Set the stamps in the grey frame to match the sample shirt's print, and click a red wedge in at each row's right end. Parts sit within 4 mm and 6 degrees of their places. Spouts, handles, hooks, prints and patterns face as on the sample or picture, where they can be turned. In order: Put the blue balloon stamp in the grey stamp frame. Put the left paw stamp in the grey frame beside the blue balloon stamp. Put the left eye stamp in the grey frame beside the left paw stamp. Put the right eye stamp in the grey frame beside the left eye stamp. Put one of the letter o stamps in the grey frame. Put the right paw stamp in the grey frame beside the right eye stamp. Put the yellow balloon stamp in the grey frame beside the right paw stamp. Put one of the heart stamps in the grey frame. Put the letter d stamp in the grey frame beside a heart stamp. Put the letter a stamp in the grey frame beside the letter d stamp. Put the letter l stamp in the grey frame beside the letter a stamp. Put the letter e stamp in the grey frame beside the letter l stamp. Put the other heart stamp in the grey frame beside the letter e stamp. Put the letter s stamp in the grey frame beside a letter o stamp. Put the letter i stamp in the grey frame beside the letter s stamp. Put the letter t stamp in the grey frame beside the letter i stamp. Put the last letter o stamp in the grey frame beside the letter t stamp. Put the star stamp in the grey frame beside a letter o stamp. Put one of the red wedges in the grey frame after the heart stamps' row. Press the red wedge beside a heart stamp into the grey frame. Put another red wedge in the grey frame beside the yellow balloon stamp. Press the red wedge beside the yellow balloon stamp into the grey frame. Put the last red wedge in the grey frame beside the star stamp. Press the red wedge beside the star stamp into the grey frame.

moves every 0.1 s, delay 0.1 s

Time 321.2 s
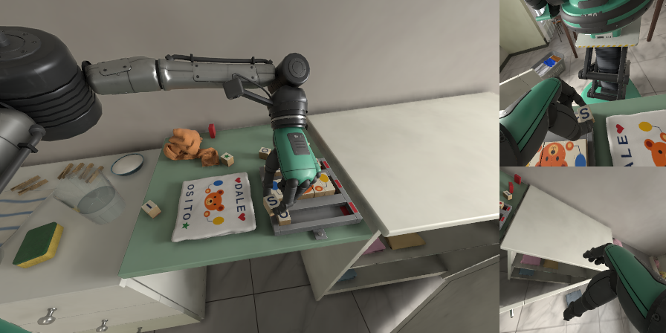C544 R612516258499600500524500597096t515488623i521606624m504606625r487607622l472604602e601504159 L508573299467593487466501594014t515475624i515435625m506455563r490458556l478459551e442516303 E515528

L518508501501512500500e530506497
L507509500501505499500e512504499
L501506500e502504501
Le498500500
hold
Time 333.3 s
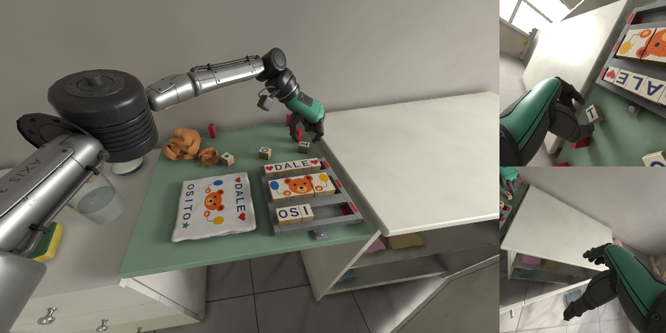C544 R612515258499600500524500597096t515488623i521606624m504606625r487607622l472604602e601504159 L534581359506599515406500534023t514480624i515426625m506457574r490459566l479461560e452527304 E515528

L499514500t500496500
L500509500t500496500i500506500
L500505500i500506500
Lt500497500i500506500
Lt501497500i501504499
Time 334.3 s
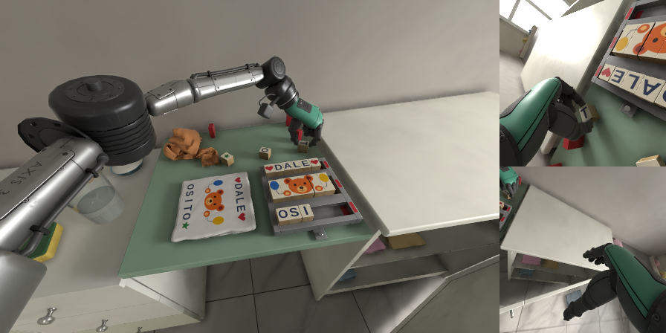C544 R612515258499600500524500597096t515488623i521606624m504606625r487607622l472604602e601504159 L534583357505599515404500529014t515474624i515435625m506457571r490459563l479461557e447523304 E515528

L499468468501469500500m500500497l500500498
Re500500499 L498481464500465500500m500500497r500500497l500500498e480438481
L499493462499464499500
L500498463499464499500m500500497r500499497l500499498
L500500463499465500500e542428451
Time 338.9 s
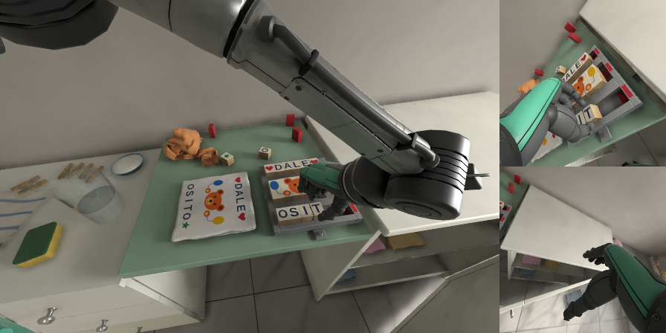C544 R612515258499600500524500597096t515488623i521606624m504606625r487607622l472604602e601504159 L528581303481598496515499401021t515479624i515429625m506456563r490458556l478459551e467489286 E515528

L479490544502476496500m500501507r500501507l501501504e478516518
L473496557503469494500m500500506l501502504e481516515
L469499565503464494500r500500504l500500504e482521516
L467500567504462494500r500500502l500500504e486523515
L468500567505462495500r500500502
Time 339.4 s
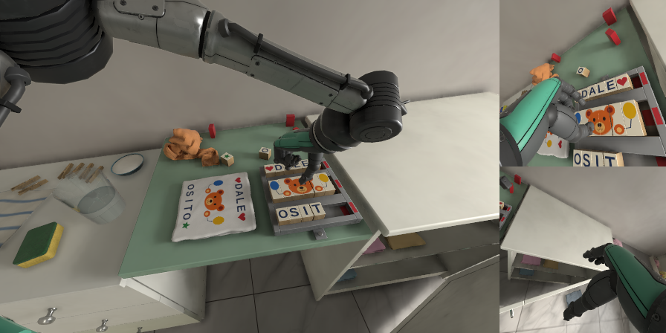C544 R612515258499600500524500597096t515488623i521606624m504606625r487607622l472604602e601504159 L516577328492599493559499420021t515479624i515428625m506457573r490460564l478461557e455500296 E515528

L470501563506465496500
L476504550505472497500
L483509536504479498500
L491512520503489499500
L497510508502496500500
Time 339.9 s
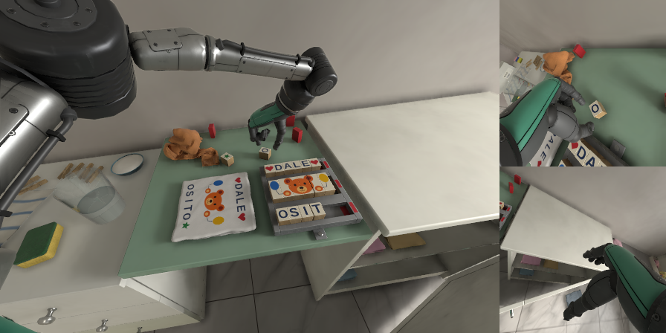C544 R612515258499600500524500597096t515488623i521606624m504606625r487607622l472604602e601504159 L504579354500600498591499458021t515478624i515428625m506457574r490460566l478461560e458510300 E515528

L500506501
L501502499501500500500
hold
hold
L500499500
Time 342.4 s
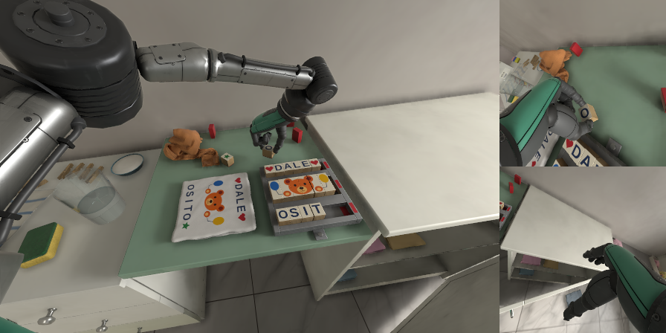C544 R612516258499600500524500597096t515488623i521606624m504606625r487607622l472604602e601504159 L509577346500600499584500445013t515474624i516434625m506457569r490460561l479461556e455508300 E515528

L534483442500532500500
L536494439500534500500m500500497r500499497l500499498
L536498439500534500500
L535500440499534500500
L533500443499532500500m500499498r500499498l500499498e510492494
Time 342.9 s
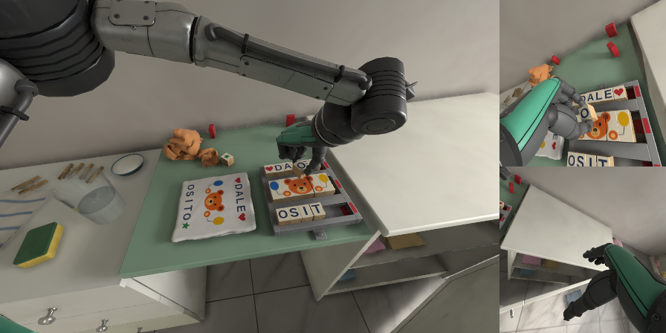C544 R612516258499600500524500597096t515488623i521606624m504606625r487607622l472604602e601504159 L526573317499600500540500409013t515474624i516434625m506457565r490459558l479460553e455499296 E515528

L526503454499525500500e510494495
L518506468500518500500e509498497
L510508484500509499500m500499499r499499499l500499499e505502500
L504509494499504499500e503503501
hold
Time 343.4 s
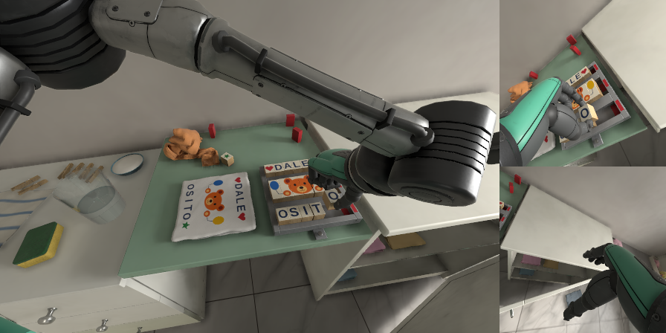C544 R612515258499600500524500597096t515488623i521606624m504606625r487607622l472604602e601504159 L534576303500600499514500401014t515474624i516434625m506455563r490458556l478458551e459498295 E515528

L500502500
hold
hold
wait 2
L499505500500499500500
L499510500
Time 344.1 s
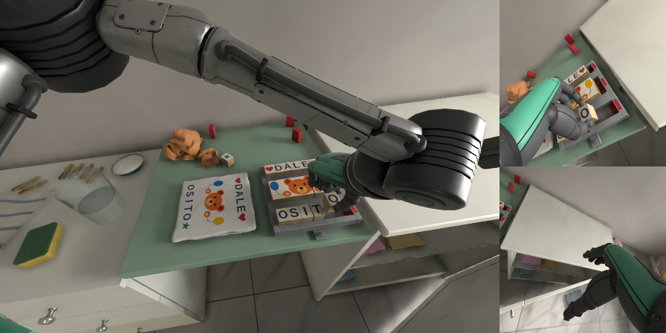C544 R612516258499600500524500597096t515488623i521606624m504606625r487607622l472604602e601504159 L535577303500600499513499401014t515474624i516434625m506455563r490458556l478458551e459499295 E515528

L500513500500499500500
L500511500
L500509501
L500508500
L499507500
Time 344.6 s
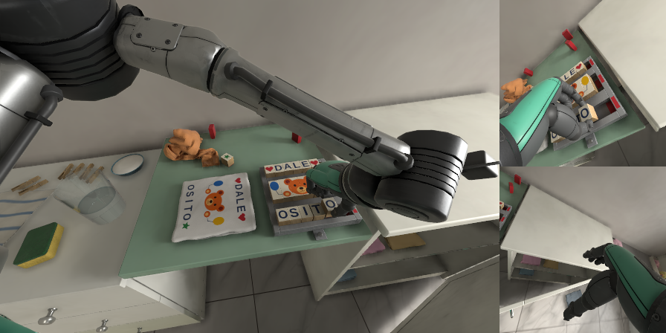C544 R612516258499600500524500597096t515488623i521606624m504606625r487607622l472604602e601504159 L535582303500600499515499401014t515474624i516434625m506455563r490458556l478458551e461502296 E515528

L498506500
L498504500
L498502499
hold
hold
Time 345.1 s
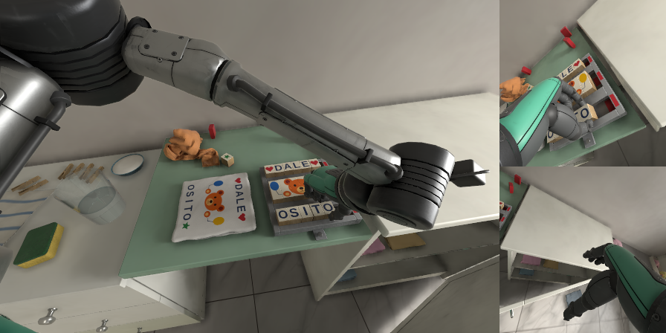C544 R612516258499600500524500597096t515488623i521606624m504606625r487607622l472604602e601504159 L534585303500600499515499401014t515474624i516434625m506455563r490458556l478458551e461502296 E515528

hold
Lt501493499i501507499
L500499500t501500500i500501500
Lt500501500i500499500
Lt500502500i500499500
Li500498500
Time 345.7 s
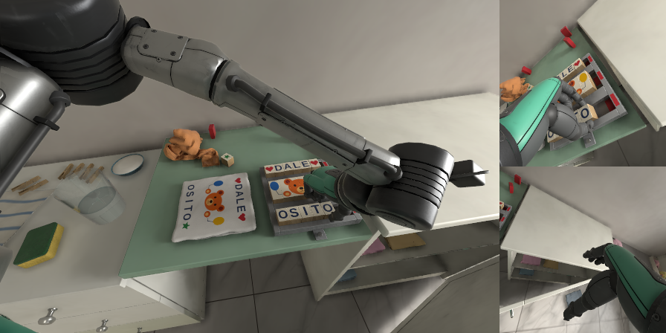C544 R612516258499600500524500597096t515488623i521606624m504606625r487607622l472604602e601504159 L534585303500600499515499401017t515476624i515432625m506455563r490458556l478458551e461502296 E515528

L500498500t500502500i500497500
L500493500t500504500i500496500
L498486502500499500500t500503500i500496500m500501503r500501502l500501502
L492481506500497500500m500500506r500501503l500501503
L484481513500494500500t500501500m500500506r500501507l501502506e483489498
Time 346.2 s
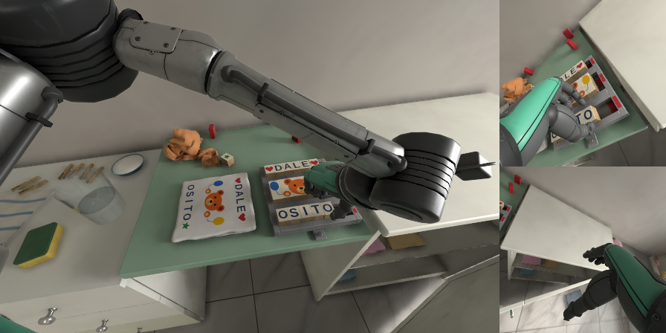C544 R612516258499600500524500597096t515488623i521606624m504606625r487607622l472604602e601504159 L533580304500600499516499401022t515479624i515428626m506456566r490459557l478459552e459501296 E515528

L471487523500490500500i500499500m500500506r500501506l501501503e474491500
L459494533500486500500m500501505l501502504e466497503
L451499540500483500500m500501504r500500502l501501503e463502504
L448500542500482501500m500501503r500500502e462502502
L448500543500482501500r500500502e463502500
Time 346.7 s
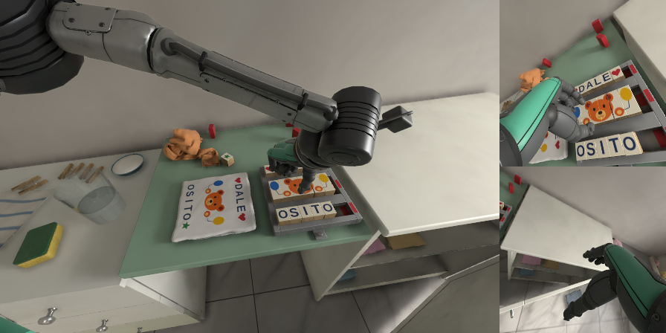C544 R612516258499600500524500597096t515488623i521606624m504606625r487607622l472604602e601504159 L513577320500600499539499408023t515480624i515427626m506456573r490460564l479461558e442499297 E515528

L448500543500482501500r500500502l500500501e465504499
L448500543500482500500l500500501e468505498
L447500542501481500500
L449499540501482501500
L453501537500484501500
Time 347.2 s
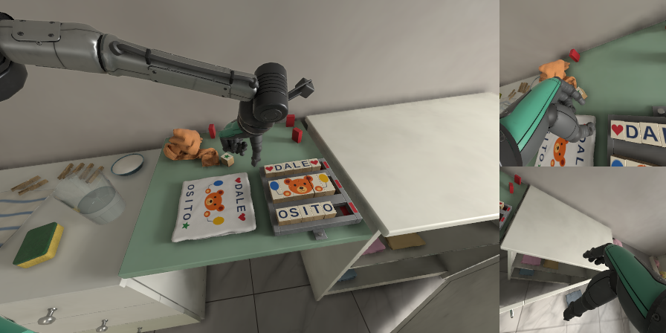C544 R612516258499600500524500597096t515488623i521606624m504606625r487607622l472604602e601504159 L487577341500600499566499425023t515480624i515426626m506457574r490460566l478461560e426502296 E515528

L464506529500488501500e488508500
L476511520501491500500e495506501
L488512510
L496509504
L500505500
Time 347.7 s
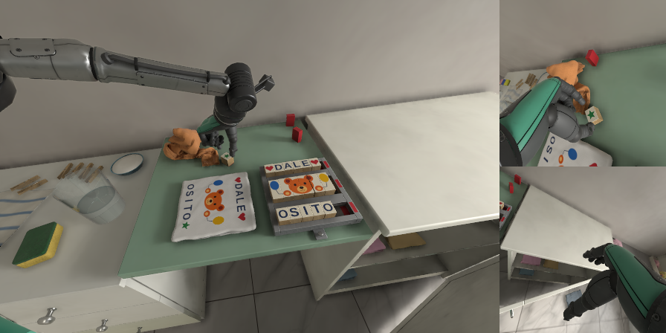C544 R612515258499600500524500597096t515488623i521606624m504606625r487607622l472604602e601504159 L476581350500600499575499434023t515480624i515426626m506457574r490460566l478461560e422505296 E515528

hold
hold
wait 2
L500506500t500498500i500503500
L500513500t500495500i500505500
L499515500i500505500
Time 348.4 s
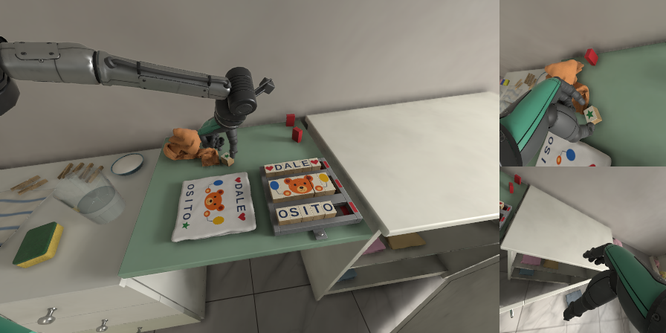C544 R612515258499600500524500597096t515488623i521606624m504606625r487607622l472604602e601504159 L476583350500600500575500434022t515479624i515428626m506457574r490460566l478461560e423506297 E515528

L500510500500499501500t500496500i500505500
L500505500t500496500i500506500
Li500506500
L499500500t500498500i500503499
L500499499t501492498i501508497m500500498r500500498l500500498
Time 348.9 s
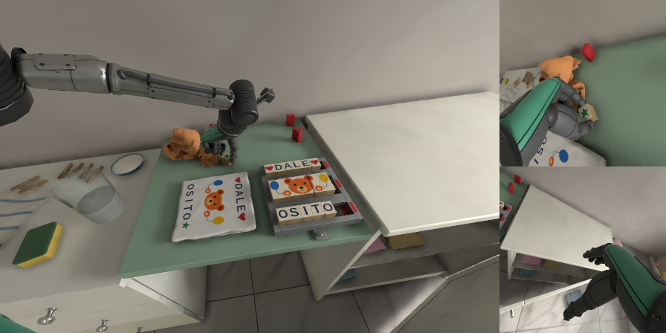C544 R612515258499600500524500597096t515488623i521606624m504606625r487607622l472604602e601504159 L476587350499600500576500435015t515475625i515433626m506457574r490460566l478461560e424508298 E515528

L502494498500501500500t501487497i502513496m500500497r500500497l501500497
L507486495500503500500t501486496i502513496
L518473487500506499500t501485496i502514496m500500497r500500497l501499497e504485495
L530465478500509499500m500500497r500500497
L542469470500513500500m500500497l501499498
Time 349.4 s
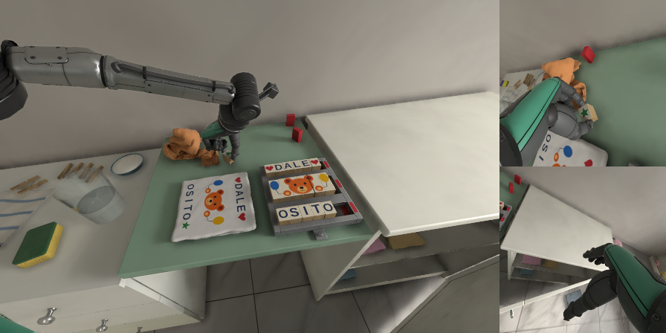C544 R612515258499600500524500597096t515488623i521606624m504606625r487607622l472604602e601504159 L479582348500600499573500432013t515473624i516434625m507457571r490460563l479461556e424505296 E515528

L549482464500516501500m500500497r500500497l500500498
L553493461499517500500e529490501
L554497461499517500500m500500497r500499497l500500498e533491501
L554499461500517500500e535494501
L554500461500517500500m500500497r500499498l500499498e536496500
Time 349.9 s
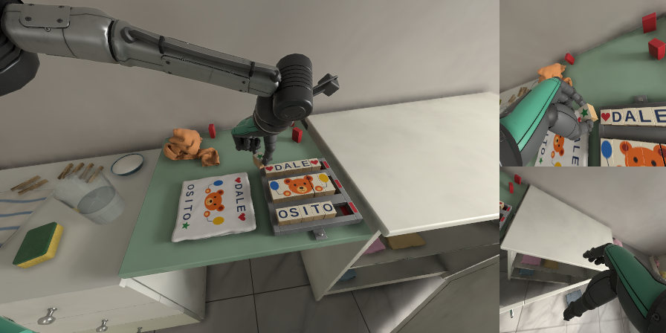C544 R612516258499600500524500597096t515488623i521606624m504606625r487607622l472604602e601504159 L505573329499600499551500414013t515473624i516434625m507457566r490459558l479460553e440498296 E515528

L554500461500517499500e538497498
L554500461499517499500e538499497
L551500463499517499500m500499499r500499499l500499499e536501496
L546500466500515500500e535503495
L535503474500512500500e528503495
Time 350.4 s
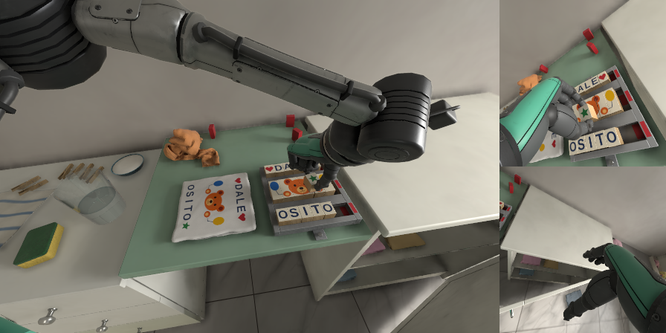C544 R612516258499600500524500597096t515488623i521606624m504606625r487607622l472604602e601504159 L529573312499600499526499403013t515473624i516434625m507456564r490459557l478459551e455498295 E515528

L524506482500508499500m500499499r499499499e520503496
L512508492
L504508497
hold
hold
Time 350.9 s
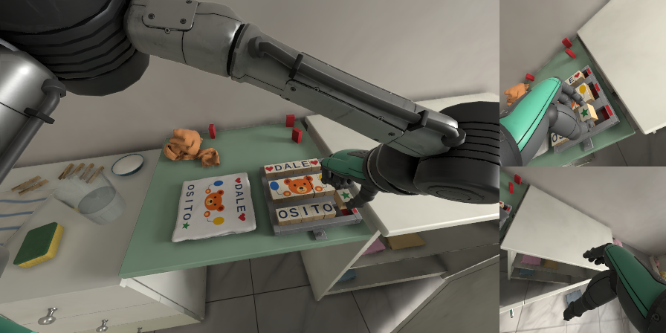C544 R612516258499600500524500597096t515488623i521606624m504606625r487607622l472604602e601504159 L541576303499600499514499401014t515473624i516434625m507455562r489457556l478458551e465500294 E515528

hold
L500505500499499501500
L500511501499498502500
L500514501
L500512500
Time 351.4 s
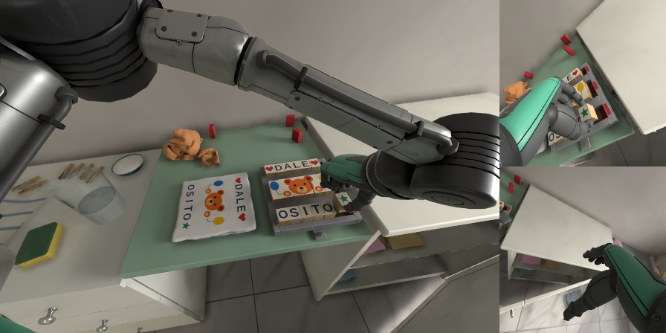C544 R612516258499600500524500597096t515488623i521606624m504606625r487607622l472604602e601504159 L541579304498600498516499401014t515473624i516434625m507455562r489457556l478458551e466501294 E515528

L500509500
L500508500
L499507500
L498506499
L498504499
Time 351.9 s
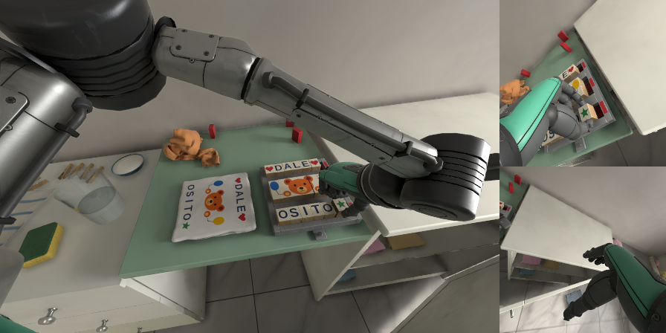C544 R612516258499600500524500597096t515488623i521606624m504606625r487607622l472604602e601504159 L540584304498600498516499401014t515473624i516434625m507455562r489457556l478458551e467503295 E515528

L498502500
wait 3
Lt501493498i501507498
Lt500499500i500501500
Lt500501500i500499500
Lt500502500i500498500
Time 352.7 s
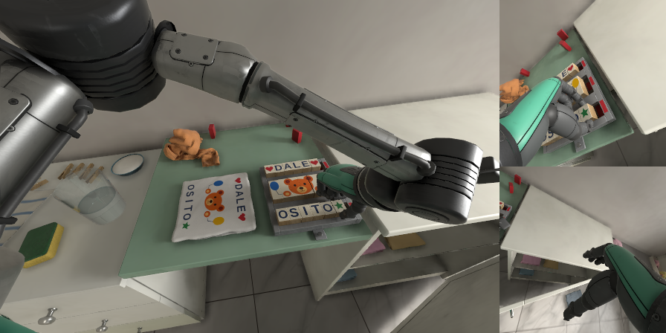C544 R612516258499600500524500597096t515488623i521606624m504606625r487607622l472604602e601504159 L540585304498600498516499401015t515474624i516434625m507455562r489457556l478458551e467504295 E515528

Lt500502500i500498500
L500498500t500502500i500497500
L500491500t500503500i500497500m500500501r500500501
L500484503i500497500m500501505r501503503l500501501
L498480513500498499500i500498500m500501506r500502506l501502505e493491498
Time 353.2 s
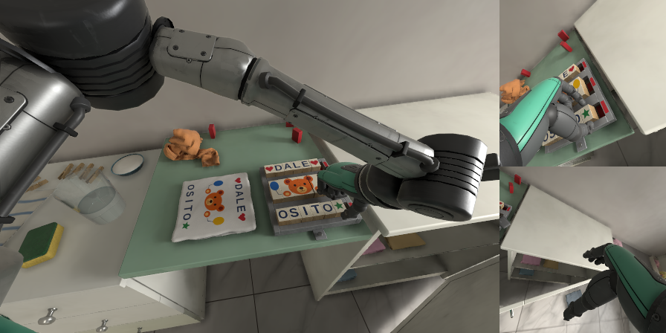C544 R612516258499600500524500597096t515488623i521606624m504606625r487607622l472604602e601504159 L540582304498600498516499401021t515478624i516429625m507455564r490458557l478458551e466503295 E515528

L496482526500495498500m500500506r500501504l501502504e488492500
L493488545501492496500t500501500m500500506r500500503l501501506
L491495560502489495500m500500505r500500502
L490500569502488495500i499499500m500501504r500500502l500500504e491512508
L490500572502488495500r500500502l500500502e496513507
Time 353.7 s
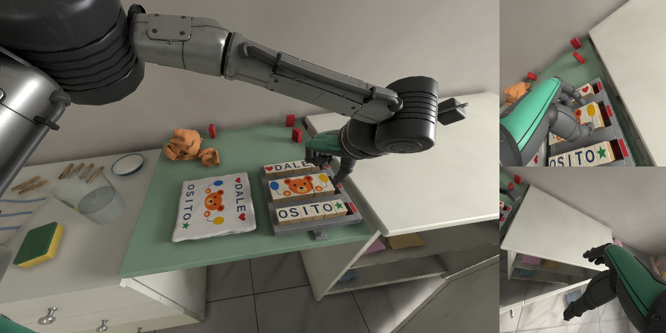C544 R612515258499600500524500597096t515488623i521606624m504606625r487607622l472604602e601504159 L537577327504600500530499405022t515479624i515428625m507456573r490460563l479461558e460503297 E515528

L490500573503487495500r500500502e500514507
L490499572503487494500r500500502e505518506
L490500570503487494500r500500502e510519504
L490500567504488495500r500500502
L493501554503491496500
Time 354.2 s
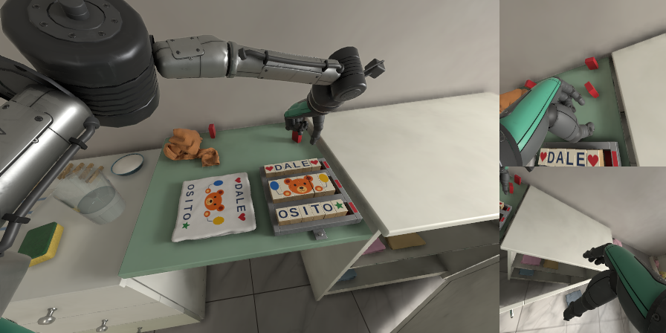C544 R612515258499600500524500597096t515488623i521606624m504606625r487607622l472604602e601504159 L532577363512599505550499413023t515479624i515427625m507457574r490460565l478461559e464512299 E515528

L496502538503494497500
L498505520502496498500
L500507508
L501505501
hold
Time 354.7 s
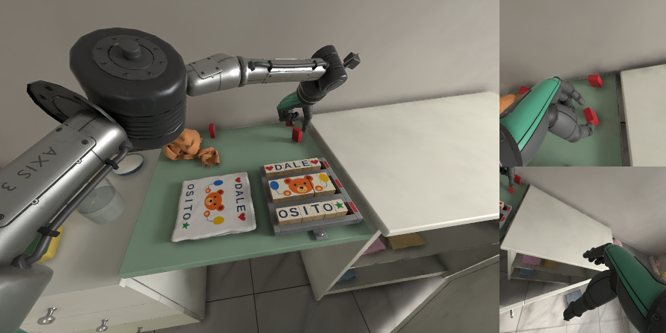C544 R612515258499600500524500597096t515488623i521606624m504606625r487607622l472604602e601504159 L531579373515599508555499416023t515479624i515427625m507457574r490460566l478461559e468518299 E515528

hold
hold
L500506500t500495500i500505500
L500512500500499500500
L500515500i500505500
L500511500t500496500i500505500
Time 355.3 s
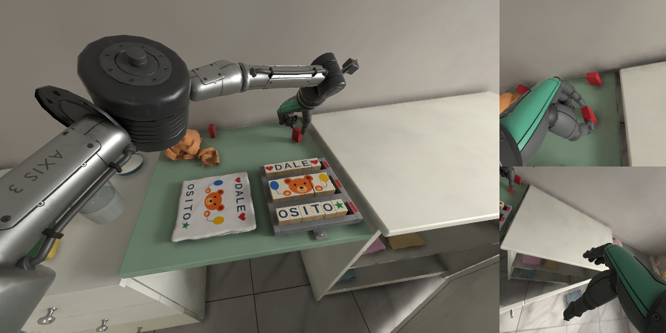C544 R612515258499600500524500597096t515488623i521606624m504606625r487607622l472604602e601504159 L531582373515599509556499417017t515475624i515431625m507457574r490460566l478461559e468520300 E515528

Lt500496500i500505500
Li500503500
Li501504499
Lt501493498i502508497m500500498r500500498l501500498
L501495497500501500500t501490497i502512496m500500497r500500497
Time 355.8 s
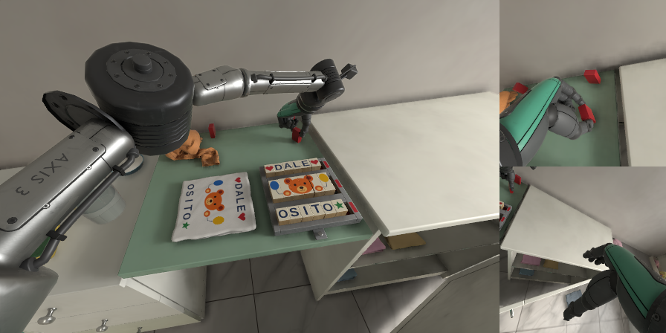C544 R612515258499600500524500597096t515488623i521606624m504606625r487607622l472604602e601504159 L531584373515599509556499417014t515474625i515433626m507457574r490460566l478461559e469521300 E515528

L502488492500502500500i501511497m500500497l501500497
L505474481501507500500t501489497m500500497r500500497e485475499
L509466468500512500500m500500497r500500497l500500498
L512468454500517500500m500500497l500500498
L515480445499520500500m500500497r500500497l500500498
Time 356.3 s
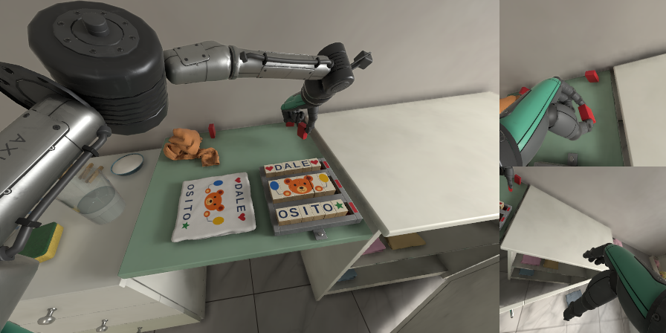C544 R612515258499600500524500597096t515488623i521606624m504606625r487607622l472604602e601504159 L535573362516598507543500410013t515473624i515434625m507456568r490460561l479460555e461510299 E515528

L515491443500521500500e477480497
L514497448499520500500m500500497r500499497l500499498e483485497
L510503460499515500500e491491498
L507507474499510500500
L504508487500505500500m500499498r500499498l500499498
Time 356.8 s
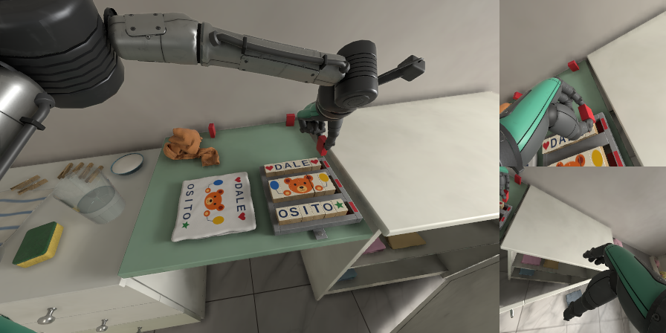C544 R612515258499600500524500597096t515488623i521606624m504606625r487607622l472604602e601504159 L540571340517599502517500401013t515473624i515434625m507456565r490459558l478459553e454504298 E515528

L502508495
L500505499499501500500
Lr499499499
hold
hold
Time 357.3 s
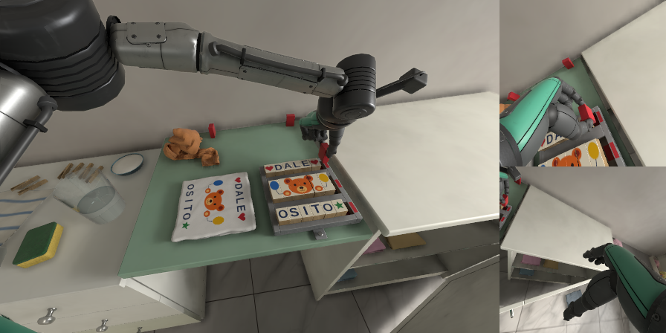C544 R612515258499600500524500597096t515488623i521606624m504606625r487607622l472604602e601504159 L541574338517599501513499401013t515473624i515434625m507455563r490458556l478459551e453505299 E515528

L500505500
L500510501
L500513501
L500512501
L500511500
L500508500
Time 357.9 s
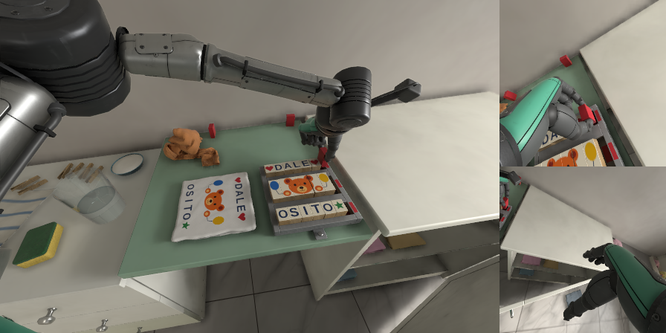C544 R612515258499600500524500597096t515488623i521606624m504606625r487607622l472604602e601504159 L541579338517599501513499401013t515473624i515434625m507455563r490458556l478459551e454507300 E515528

L500506500
L500505500
hold
hold
hold
